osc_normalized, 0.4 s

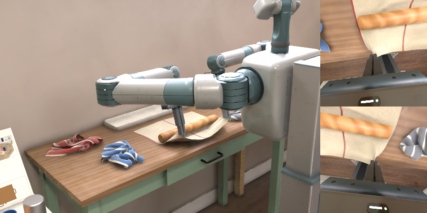R 406 -125 942, -26 0 -97, -1 -100 0, 2. L 409 161 943, -26 -1 -97, -1 -100 1, 2. Base. Camera -718 1181 1622, 73 -59 -34, -64 -77 -4

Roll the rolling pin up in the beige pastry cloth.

[0.173, -0.007, 0.118, -0.002, 0.067, 0.005, 0.94, 0.174, 0.005, 0.119, 0.013, 0.068, -0.001, 0.94, 0.000, 0.000, 0.000]
